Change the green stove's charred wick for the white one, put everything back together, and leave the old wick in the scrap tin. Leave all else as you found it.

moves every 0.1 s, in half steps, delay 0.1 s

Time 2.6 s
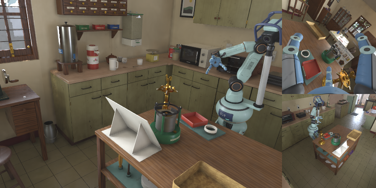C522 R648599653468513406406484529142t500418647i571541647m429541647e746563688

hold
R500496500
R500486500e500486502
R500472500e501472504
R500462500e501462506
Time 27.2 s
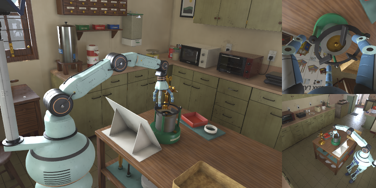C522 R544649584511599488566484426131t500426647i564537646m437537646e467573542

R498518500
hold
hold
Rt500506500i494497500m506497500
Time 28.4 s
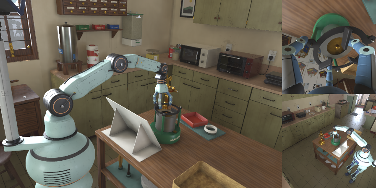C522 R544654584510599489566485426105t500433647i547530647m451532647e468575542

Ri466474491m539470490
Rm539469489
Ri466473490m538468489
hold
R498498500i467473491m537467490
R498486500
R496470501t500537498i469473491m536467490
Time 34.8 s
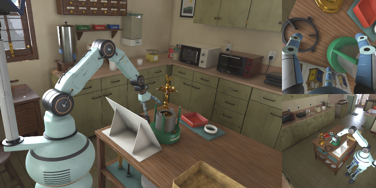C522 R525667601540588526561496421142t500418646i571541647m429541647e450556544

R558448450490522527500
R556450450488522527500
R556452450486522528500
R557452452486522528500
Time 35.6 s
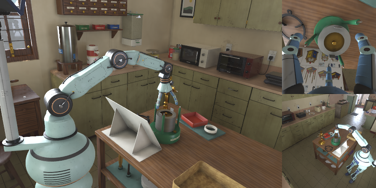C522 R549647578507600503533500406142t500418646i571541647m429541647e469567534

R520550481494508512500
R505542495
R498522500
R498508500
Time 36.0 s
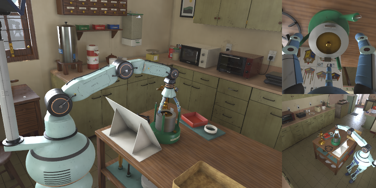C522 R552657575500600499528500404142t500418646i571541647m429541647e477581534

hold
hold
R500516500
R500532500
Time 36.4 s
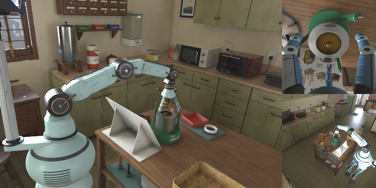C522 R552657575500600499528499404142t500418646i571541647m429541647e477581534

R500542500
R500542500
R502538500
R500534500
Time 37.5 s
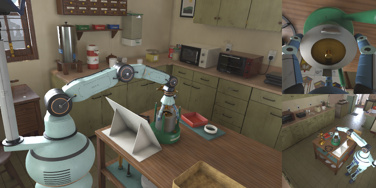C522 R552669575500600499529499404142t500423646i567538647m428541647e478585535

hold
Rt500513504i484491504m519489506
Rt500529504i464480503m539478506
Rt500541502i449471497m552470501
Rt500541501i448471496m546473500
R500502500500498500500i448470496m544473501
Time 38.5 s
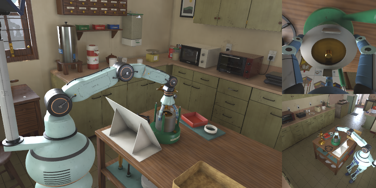C522 R552669575501600500529500404132t500425647i564536647m437538649e478584535

R502492500t501537502i453471498m540474502
R502476500t501536502i454472498m539475502
R500452500
R500432500t501536502i455472498m537475502
R500422500
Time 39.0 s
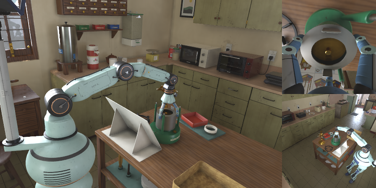C522 R552664575500600500529500404132t500425647i564536647m437538649e477582535

R500422500t501535503i456472499
R500418500t501535503m536475503
R500414500503500495500t501535503i455471499
R502408498505500493500t502535502i454470498
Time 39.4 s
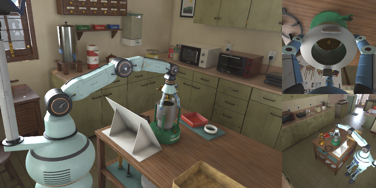C522 R552647575500600500529500404132t500425647i564536647m437538649e476577533

R506400490506500490500t502536502i453470497m537475502
R520418471506500488500t502537502m537474502
R540450444504500491500t502537502i452470497
R551494427503500493500t502537502
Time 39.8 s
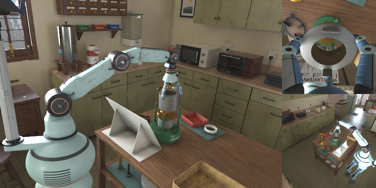C522 R554627572508600504529501404132t500425647i564536648m437538649e472567530

R554526422t502537502m536475502
R547542417498500498500t502537502i453470497
R536546414496500501500t502537502m535476502
R519544412497500503500t502537502m535476503
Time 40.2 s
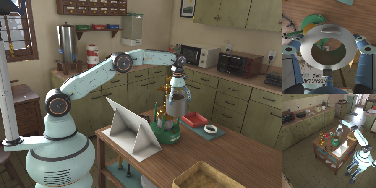C522 R565631555511599504529501404132t500425647i564536648m437537649e477568522

R504544409497500507500t502537502m534476503
R492548412498500509500t502537502i454470498
R486554413496500509500t502537502m533476503
R485564425495500507500t502537502i454469497
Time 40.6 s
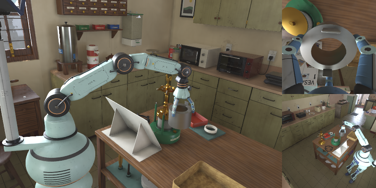C522 R566642535506600503529501404132t500425647i564536648m437537649e479567513

R487578442495500507500t502537502m532477503
R491592459t502537502
R495600479498500502500t503537502
R498600492t503537502m531477503
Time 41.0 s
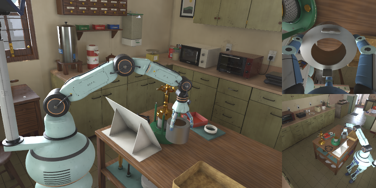C522 R564659522501600500529500404132t500425647i564536648m436537648e481569508

R500598498t503537502
R498582500t503537502
R498562500t503537502m530478504
R500540500t503537502
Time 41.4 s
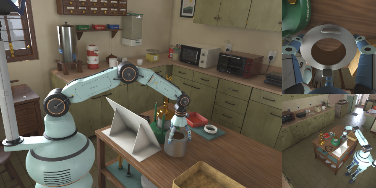C522 R563680521501600500529499404132t500425647i563536648m436537648e486579509

R500530500t503537502i454468497
R498518500t503537502m529479504
Rt503537502
Rt503537502
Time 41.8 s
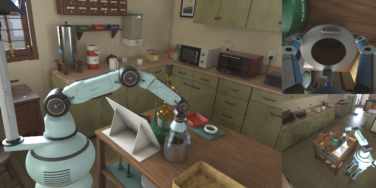C522 R563687521501600500529499404132t500425647i563536648m436537648e488582509

Rt503537502i455468497
Rt503537502
R500500500t502519503i477483503m514490504
Rt500501500i500500501m500500501
Rt500498500i502501500m498501500
Rt500496500i503502500
Rt500497501i502502501
hold
Rm501499501
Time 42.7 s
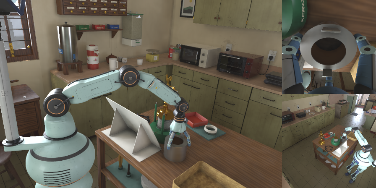C522 R563687521501600500529499404142t500419647i568539648m433539648e488582509

hold
R500492500
R502474500m501499501
R502454500i500499500m501499501
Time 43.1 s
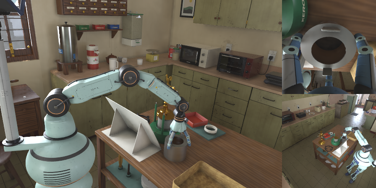C522 R563685521501600500529499404142t500419647i568539648m433539649e487582509

R500440500t500499500i501500500m499501500
R498428502t500511499i493496498m506497498
R499420504i492496498
R497414513503502495500t500509499m505497498
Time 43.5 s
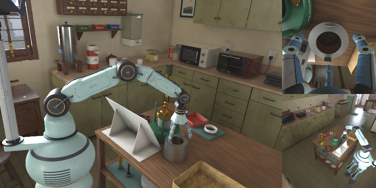C522 R563672521501600500529499404131t500425648i564536648m437536649e485575509

R493408530505500487500t500502501i498499501m502499501
R485420551507500478500t500514502i482490503m518489502
R481440568512500473500t500501500i499500500m500500499
R481460576513500468500t500505500i489494500m509495500
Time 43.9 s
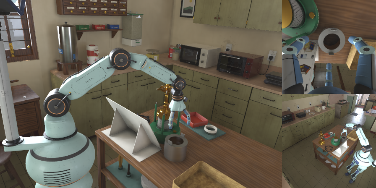C522 R561653529514599504529500404107t500437648i553530649m448530649e476561510

R480472581513500466500t500493498i508505497m491505497
R478478585509500477500t500496499
R478476593503500495500
R482476592495500513500
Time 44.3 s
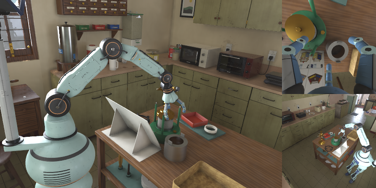C522 R557647548533594512529502404118t500432647i557533647m442533647e464550516

R484476590490500527500
R487492585487500534500
R488514583488500536500
R489544566490500529500
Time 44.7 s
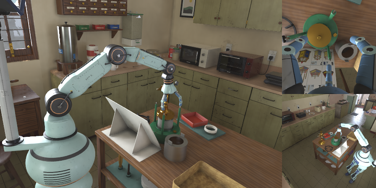C522 R554644567513599504529500404122t500431647i559535646m440534646e468559526

R492572539494500518500
R496578519496500511500
R499560506
R500536500
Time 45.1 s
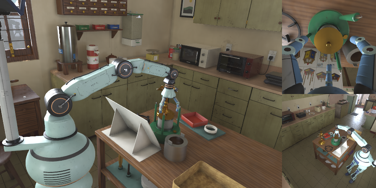C522 R552658575500600500529500404122t500431647i559535646m440534646e476580534

hold
R500502500
hold
hold
R500512500
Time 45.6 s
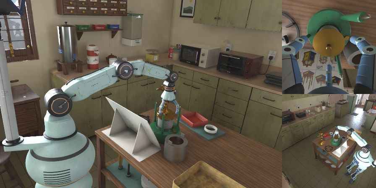C522 R552661575500600500529500404122t500431647i559535646m440534646e477582534

R500524498
R500534498
R500536498
R500536500
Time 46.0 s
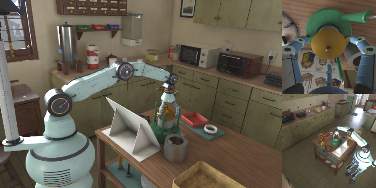C522 R552665575500600500529500404122t500431647i559535646m440534646e477583535

R500534500
R500530500
R500522500
R500514500
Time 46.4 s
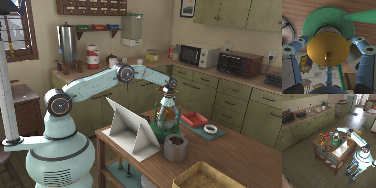C522 R552673575500600500529500404122t500431647i559535646m440534646e478586535

hold
hold
Rt500507499i494496500m506496500
Ri490494500m510494500
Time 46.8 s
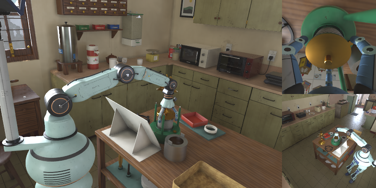C522 R552674575500600500529500404121t500432647i559535646m440534646e478587535

Rt500505500i495497500m505497500
Ri495497500m505497500
hold
Rt500501500
Rt500504500i499500500m501500500
Rt500501500i498499501m502499501
Rt500512500i482490499m519490499
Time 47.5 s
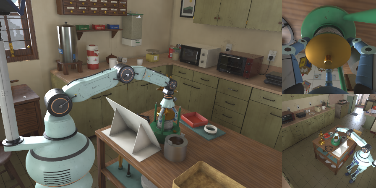C522 R552674575500600500529500404103t500439647i550529647m449529646e478587535

Rt500524499i467481495m534481495
Rt500529497i463479492m537479492
Rt500524499i469483495m531482495
Rt500519499i475486497m525486497
Rt500514500i481490499m519489499
Rt500510500i486493499m514492499
R500498500t500505500i491496500m509495500
R500482500t500504500i493497500m507496500
R500460500t500503500i495497500m506497500
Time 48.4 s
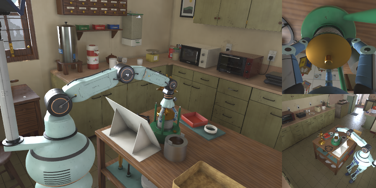C522 R552674575500600500529500404102t500439646i550529647m450529646e478587535

R500434500m505497500
R502416498t500505500i493496500m507496500
R511406485500500498500t500507501i491495500m509495500
R525404466501500496500t500508501i489494500m511494500
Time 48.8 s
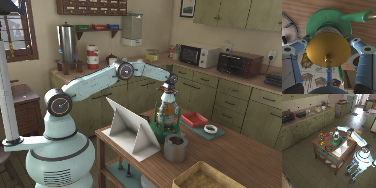C522 R552662574500600500529500404103t500438646i550529647m449529646e477581534

R541428439501500494500
R553462420503500493500t500509500i488494500m512493500
R559488410502500491500i488493500
R556502405502500491500m513493500
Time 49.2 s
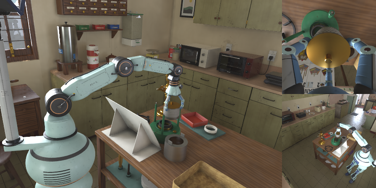C522 R560647563505600501529500404102t500439647i550528647m449529646e478575527

R547508401502500491500
R536508397502500491500m512493500
R518508391
R500506391t500508501i489494500m511494500
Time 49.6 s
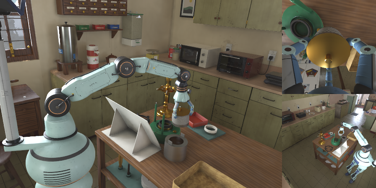C522 R570648541511599503529499404102t500439647i550528647m450529647e481572516

R476508395m510494500
R455508402498500502500i490495500
R438506410497500507500t500508500
R425506417498500509500i489494500m511494500
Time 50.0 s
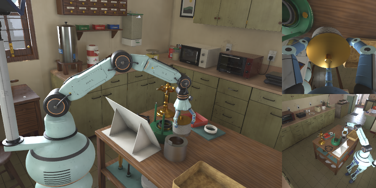C522 R566651518512599503529499404102t500438647i550528647m450528647e477561506

R417508427498500509500
R415514433496500511500
R421534442496500511500
R431556450498500509500
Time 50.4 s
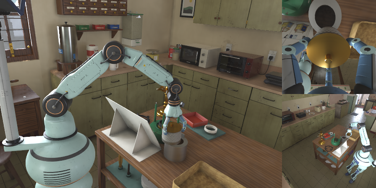C522 R549653502505600501529500404102t500439647i550528647m450529647e469550499

R451582466497500507500
R473598482
R490604494
R498602498
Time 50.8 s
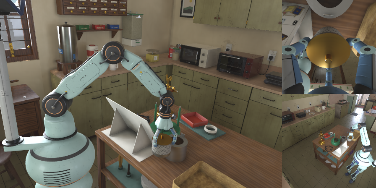C522 R538670494501600500529500404102t500439647i550528647m450529647e471551497

R500580500
R500558500
R498540500
R500524500
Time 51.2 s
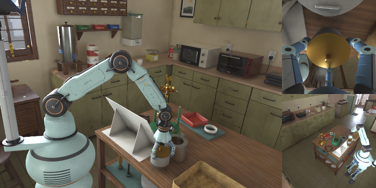C522 R538688494500600500529500404102t500439647i550528647m450529647e479562497

R500512500
hold
hold
Ri490494500m510493500
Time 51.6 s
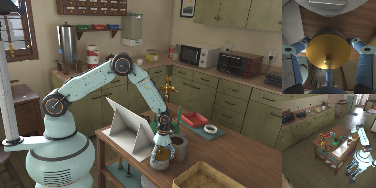C522 R538692494501600500529499404102t500438647i550528647m449528647e481564497

R500500500t500506500i492495500m507495500
Rt500502500i497498500m503498500
Rt500499500i501501500m499501500
Rt500497500i503502500m497502500
Rt500495500i504503500m496503500
Rt500492500i509505500m492505500
Rt500495500i507504500
Rt500498500m496503500
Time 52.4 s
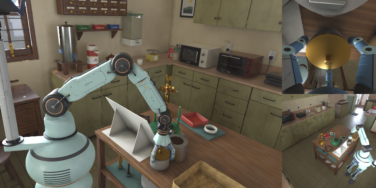C522 R538692494501600500529499404118t500431647i557533647m443533647e481564497

Rt500501500
hold
R500498500
R500482500
R500462500t500506500i496498500m504498500
R500444500
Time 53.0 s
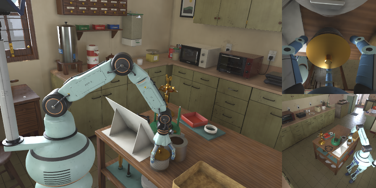C522 R538691494501600500529500404122t500431647i559534647m440534647e480563497

R500432502i496498500m504498500
R509416512501500496500i496498500m504497500
R520406524504500489500t500501500i496498500m504497500
R534416541506500480500t500502500
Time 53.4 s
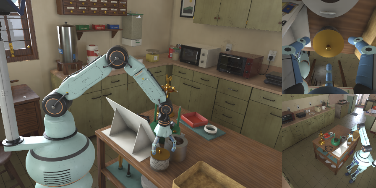C522 R538676495503600500529499404111t500437647i555532647m445532647e473554497

R546434557508500472500t500503500i498499500m502499500
R554456568509500467500t500501500i497498500m504498500
R559468577508500465500t500509500i486492500m515492500
R554474584509500469500t500503500i495497500m505497500
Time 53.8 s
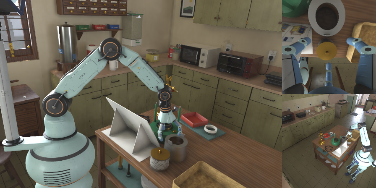C522 R548660506522597505529498404104t500439647i552530647m448529647e466547501

R548472592508500473500t500499500i503502500m496502500
R538472594504500483500t500496500
R529470600502500489500t500498500
R516470605500500500500
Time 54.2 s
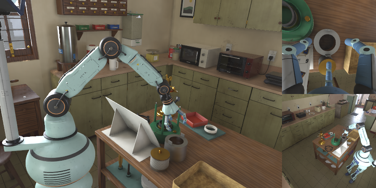C522 R559654525539591509528497404099t500441647i549529647m451528647e464547509

R506470605500500508500
R495470602496500517500
R484472600493500524500
R477476598493500530500
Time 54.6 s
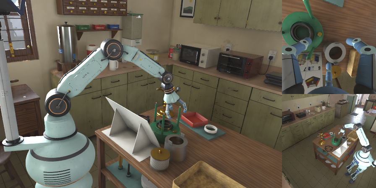C522 R561647548534594508528498404102t500440647i551530647m449529647e465552519

R472486593494500534500
R472516582493500532500
R474548574493500530500
R482580547495500522500
